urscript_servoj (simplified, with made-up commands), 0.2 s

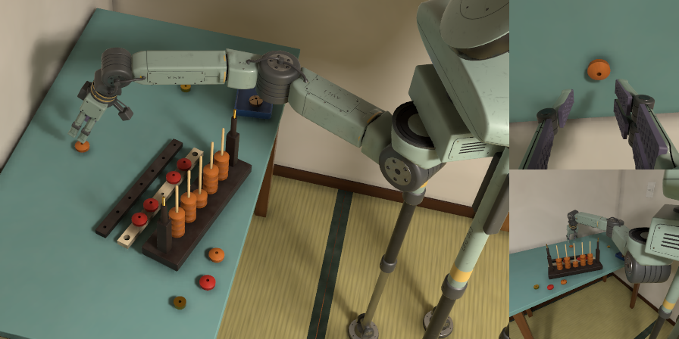R joints 56 90 -88 51 -101 70 -152, 897 -399 820, 35 -21 -91, 52 85 1, 50. Torso joints 612. Base. Camera 886 1045 2300, -19 -63 -75, -98 21 7
servoj([0.9807, 1.5790, -1.5366, 0.8878, -1.7703, 1.2242, -2.6561])
rq_move(149)
set_torso([0.612])
set_base([0.000, 0.000, 0.0000])

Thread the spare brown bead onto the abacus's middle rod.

servoj([0.9575, 1.5776, -1.5401, 0.8576, -1.7783, 1.2043, -2.6801])
set_base([0.000, 0.000, -0.0001])
